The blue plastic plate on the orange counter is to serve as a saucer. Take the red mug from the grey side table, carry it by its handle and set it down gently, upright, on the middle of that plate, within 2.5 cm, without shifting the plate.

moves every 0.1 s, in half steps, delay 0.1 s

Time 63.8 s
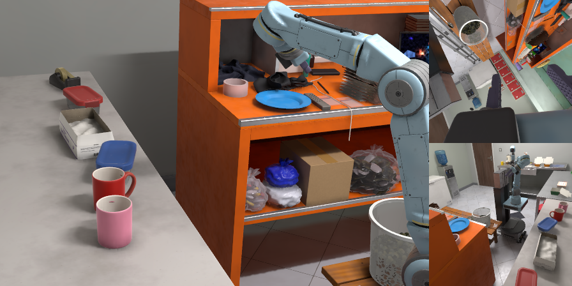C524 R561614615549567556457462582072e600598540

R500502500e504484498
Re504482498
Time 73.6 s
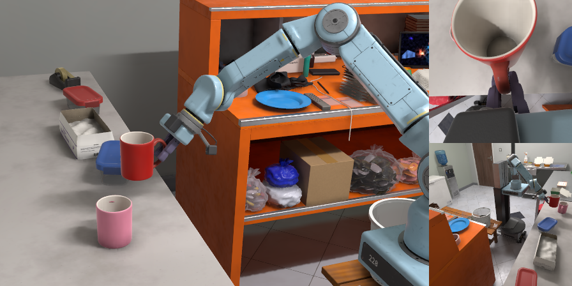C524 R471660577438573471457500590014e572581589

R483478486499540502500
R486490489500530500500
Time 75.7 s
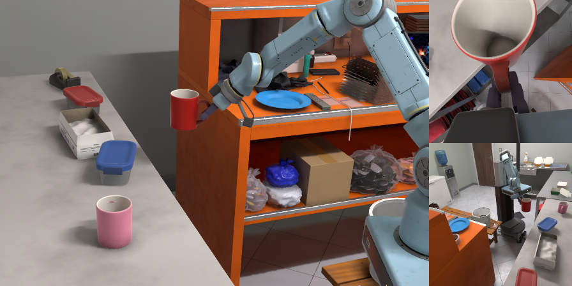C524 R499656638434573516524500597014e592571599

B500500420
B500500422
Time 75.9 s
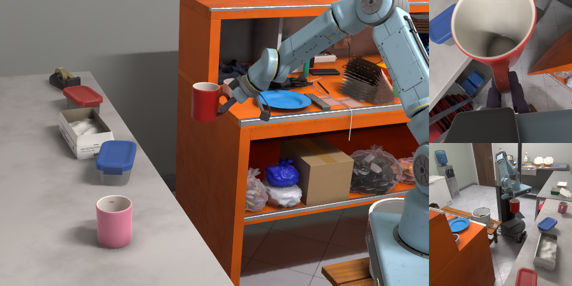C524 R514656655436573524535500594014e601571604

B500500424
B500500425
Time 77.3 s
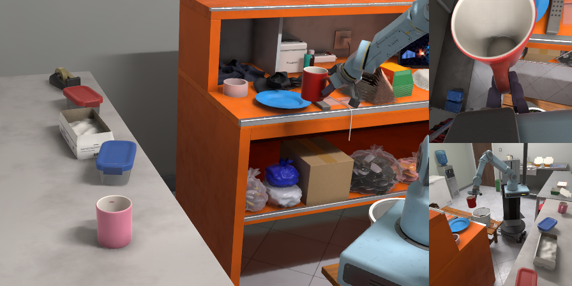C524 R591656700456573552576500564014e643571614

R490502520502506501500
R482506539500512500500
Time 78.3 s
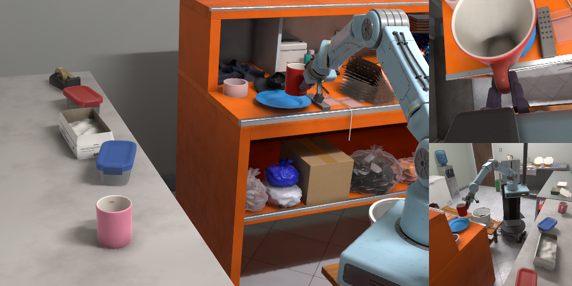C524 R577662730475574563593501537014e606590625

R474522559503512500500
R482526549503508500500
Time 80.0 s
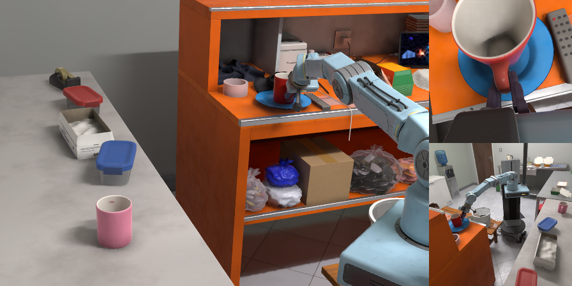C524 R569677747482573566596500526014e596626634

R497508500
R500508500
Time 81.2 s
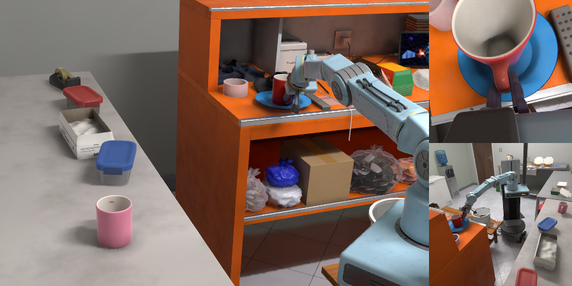C524 R568678747482573566597500526014e596627634

hold
hold
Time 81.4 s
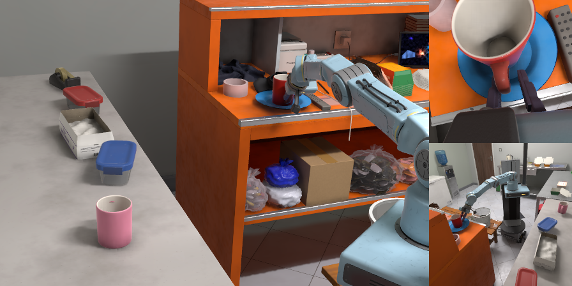C524 R568678747482573566597500526034e596627634

hold
hold
R497498498
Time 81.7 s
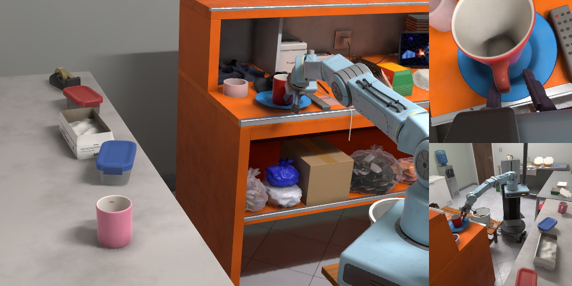C524 R568678747482573566597500526036e596627634

R495494493500500500506
R495486486
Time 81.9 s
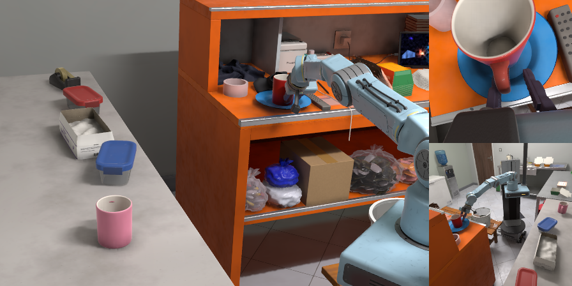C524 R568678746482573566597500526036e596627634

R498476476500500500515
R503462464
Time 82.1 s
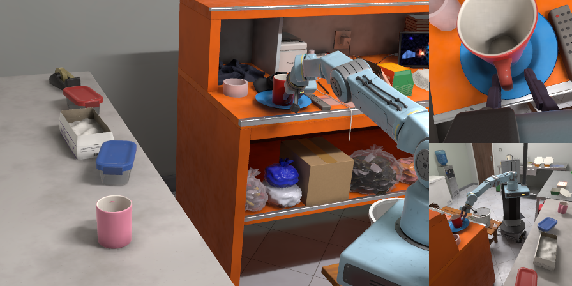C524 R568677745482573566597500526042e594623633

R507452455500500500510
R510446452
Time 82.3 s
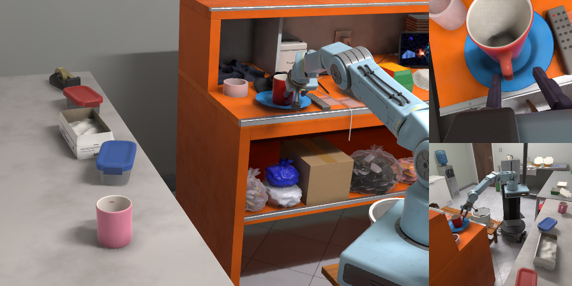C524 R568672741482573566597500526051e593612630

R511446450498500499512
R513448451
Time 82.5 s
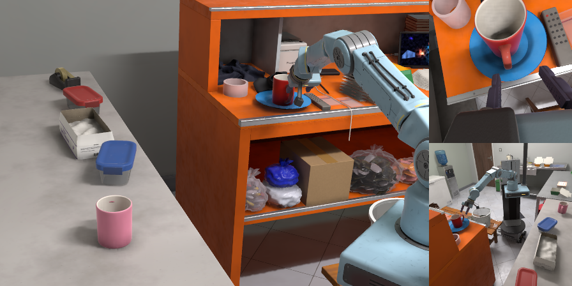C524 R569667736482573566597500526060e593601627

R509456459500500500506
R507468472
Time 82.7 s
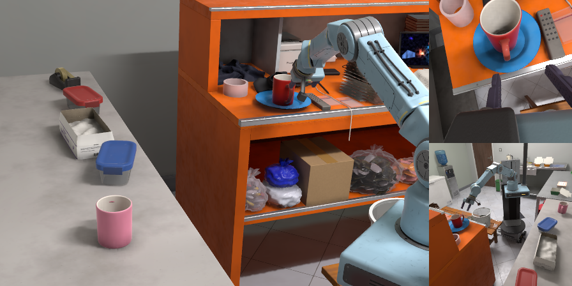C524 R570661731483573566597500526069e594592623

R504482482
hold
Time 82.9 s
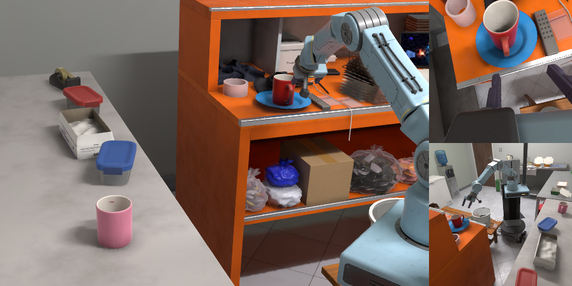C524 R571657727482573566597500526072e594586620

hold
hold
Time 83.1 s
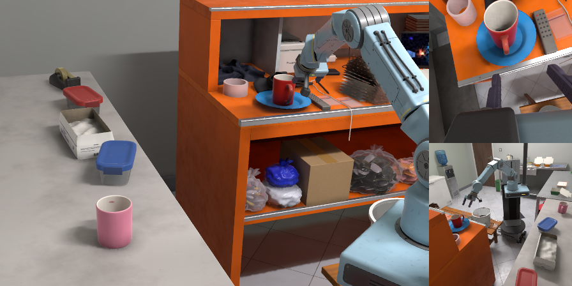C524 R571656726482573566597500526072e595585619

hold
hold
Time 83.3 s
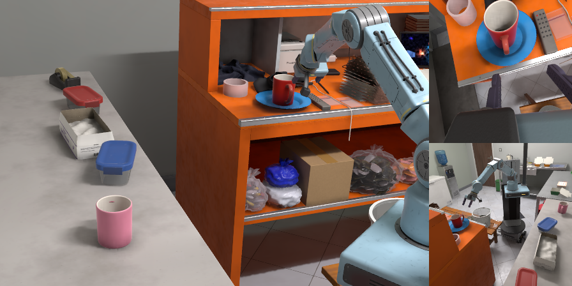C524 R571656726483573566597500526072e595585619

hold
hold
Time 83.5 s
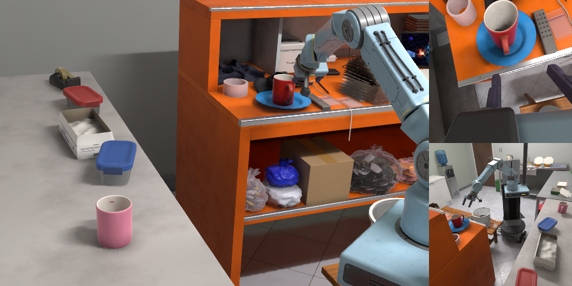C524 R571656726483573566597500526072e595585619

hold
hold
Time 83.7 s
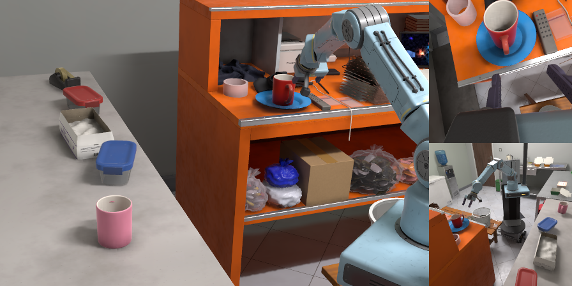C524 R571656726483573566597500526072e595585619

hold
hold
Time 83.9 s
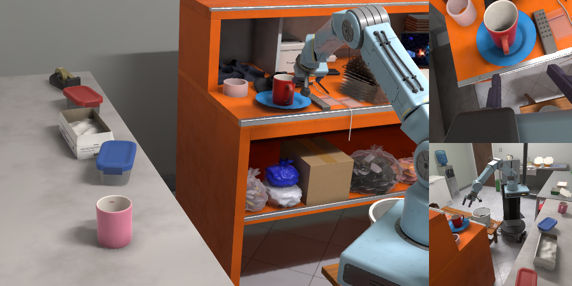C524 R571656726483573566597500526072e595585619

done
